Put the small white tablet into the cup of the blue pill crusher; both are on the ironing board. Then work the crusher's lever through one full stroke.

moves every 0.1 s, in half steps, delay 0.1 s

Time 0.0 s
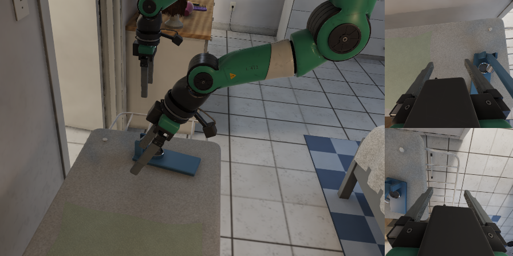C534 R478625480500600500508500600080e521521484 L481624397452588504508500600080e564541390

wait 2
R497504497498496504500
R492510493496490509500
R490516487495484517500
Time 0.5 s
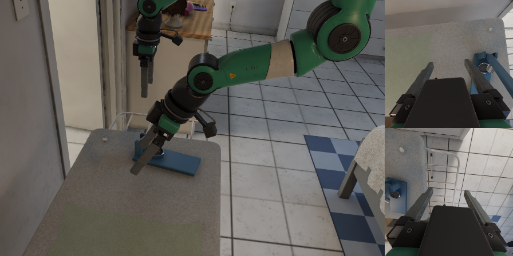C534 R478625480500600500508500600080e521521484 L481624397452588504508500600080e564541390

R488518482493478523500
R487516478492472529500
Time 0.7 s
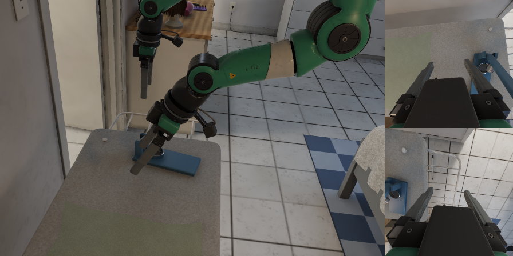C534 R477626479496600499504502600080e523523484 L481624397452588504508500600080e564541390

R491510475493468534500
R495502474494466536500
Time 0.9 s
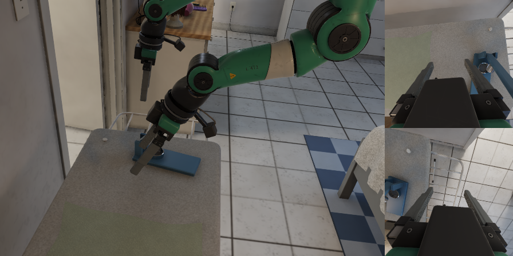C534 R476628477489599496497504600080e529527485 L481624397452588504508500600080e564541390

R499492476495466539500
R505482478498468538500
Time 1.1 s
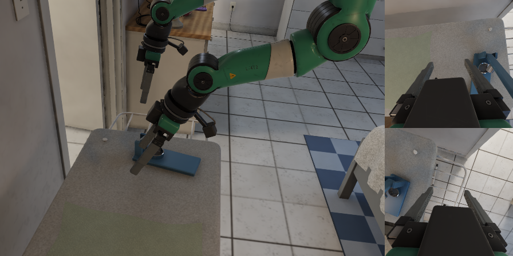C534 R475628475480598493487505599080e536532485 L481624397452588504508500600080e564541390

R508476481499472534500
R508476486500478526500
